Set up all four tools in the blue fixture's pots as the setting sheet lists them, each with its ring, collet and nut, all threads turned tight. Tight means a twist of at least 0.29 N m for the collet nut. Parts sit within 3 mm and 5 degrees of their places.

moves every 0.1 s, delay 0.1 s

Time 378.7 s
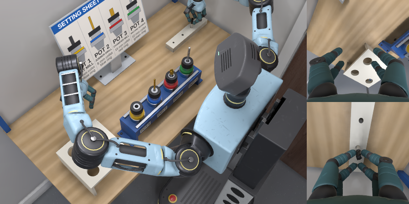C559 R549808553500600500419500559011t519489631i519515631m481506631r481490631e604736501 L431776414500600500600500493070t519543631i519457631m481457631r481543631e456720341

Rr500505500
Rt500505499i500491497m500491496r500508497
Rt500513494i500478490m500478488r500519489
Rt500520489i500468482m500468478r500529479
Rt500520488i500468481m500468476r500530478
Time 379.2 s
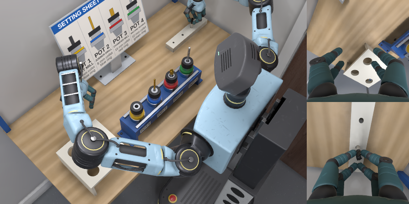C559 R549809553500600500419500558007t519490630i519513631m481505631r481493631e604736501 L431776414500600500600500493070t519543631i519457631m481457631r481543631e456720341

R501497498t500520489r500530479
R501491498m500468476
R501482498500499500500r500530479
R500467498500496500500
R498454496500492500500
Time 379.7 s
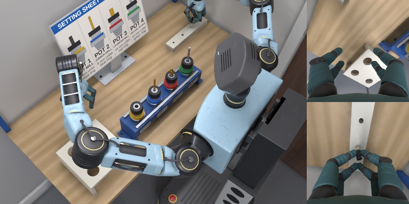C559 R549807553500600500419500558005t519491629i519513630m481504631r481494630e605736501 L431776414500600500600500493070t519543631i519457631m481457631r481543631e456720341

R492445491500486500500
R485443484500480500500
R474450474500477500500e490482499
R465460465500475499500e485482499
R458471458500475499500e481483499
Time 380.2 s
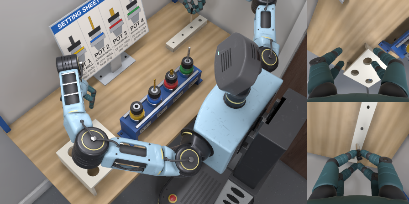C559 R545787549499600501409499541005t519491629i519513630m481504631r481494630e606731500 L431776414500600500600500493070t519543631i519457631m481457631r481543631e456720341

R453478455500475499500
R452483454499475500500
R452485453499475500500
R452487453499475500500
R452486452499475500500e466489496
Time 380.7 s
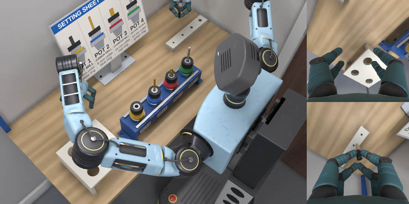C559 R527778532500600501400500508005t519492629i519513630m481504631r481494630e597725500 L431776414500600500600500493070t519543631i519457631m481457631r481543631e456720341

R454487451499475501500e466489495
R457486449500475501500e467488493
R462487445500475501500e470490493
R467486442500475500500e473490492
R473487439499475500500e476491492
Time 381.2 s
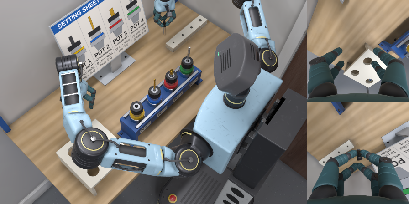C559 R509773512500600501404500473005t519492629i519513630m481504631r481494630e584721498 L431777414500600500600500493070t519543631i519457631m481457631r481543631e456720341

R478487437499475500500t500519490i500468480e478490491
R482488435499475500500e479489490
R484488434499475501500
R485488434500475501500
R485488435499475500500
